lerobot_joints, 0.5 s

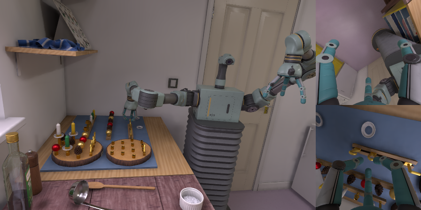R joints 98 36 81 126 54 91 -1, 10 -581 101, -24 -5 -97, 96 -14 -23, 28, tips 0 -22 147, 19 11 146, -19 11 147. L joints 142 29 -103 82 -100 139 -88, 421 165 418, 0 0 -100, 0 -100 0, 142, tips 0 82 147, 71 -41 147, -71 -41 147. Torso joints 344. Base. Camera 1285 -412 568, -96 1 -27, -1 100 8
{"right_j1.pos": 97.7, "right_j2.pos": 35.7, "right_j3.pos": 81.5, "right_j4.pos": 125.7, "right_j5.pos": 54.2, "right_j6.pos": 90.6, "right_j7.pos": -1.0, "right_grip.pos": 19, "right_thumb_x.pos": 0.0, "right_thumb_y.pos": -21.9, "right_thumb_z.pos": 146.7, "right_index_x.pos": 18.8, "right_index_y.pos": 11.1, "right_index_z.pos": 146.5, "right_middle_x.pos": -19.0, "right_middle_y.pos": 10.8, "right_middle_z.pos": 146.6, "left_j1.pos": 141.9, "left_j2.pos": 28.6, "left_j3.pos": -103.3, "left_j4.pos": 82.0, "left_j5.pos": -99.9, "left_j6.pos": 139.3, "left_j7.pos": -88.0, "left_grip.pos": 100, "left_thumb_x.pos": 0.0, "left_thumb_y.pos": 82.0, "left_thumb_z.pos": 146.6, "left_index_x.pos": 71.1, "left_index_y.pos": -41.1, "left_index_z.pos": 146.5, "left_middle_x.pos": -71.1, "left_middle_y.pos": -41.0, "left_middle_z.pos": 146.5, "t1.pos": 343.9, "forward.pos": 0.0, "left.pos": 0.0, "turn_left.pos": 0.0}

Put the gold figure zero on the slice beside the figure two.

{"right_j1.pos": 96.6, "right_j2.pos": 36.0, "right_j3.pos": 83.1, "right_j4.pos": 126.2, "right_j5.pos": 55.8, "right_j6.pos": 90.1, "right_j7.pos": -1.1, "right_grip.pos": 20, "right_thumb_x.pos": 0.0, "right_thumb_y.pos": -21.9, "right_thumb_z.pos": 146.7, "right_index_x.pos": 19.6, "right_index_y.pos": 11.2, "right_index_z.pos": 146.7, "right_middle_x.pos": -18.6, "right_middle_y.pos": 11.2, "right_middle_z.pos": 146.6, "left_j1.pos": 141.9, "left_j2.pos": 28.5, "left_j3.pos": -103.3, "left_j4.pos": 81.9, "left_j5.pos": -99.9, "left_j6.pos": 139.3, "left_j7.pos": -88.0, "left_grip.pos": 100, "left_thumb_x.pos": 0.0, "left_thumb_y.pos": 82.0, "left_thumb_z.pos": 146.6, "left_index_x.pos": 71.1, "left_index_y.pos": -41.1, "left_index_z.pos": 146.5, "left_middle_x.pos": -71.1, "left_middle_y.pos": -41.0, "left_middle_z.pos": 146.5, "t1.pos": 343.8, "forward.pos": 0.0, "left.pos": 0.0, "turn_left.pos": 0.0}
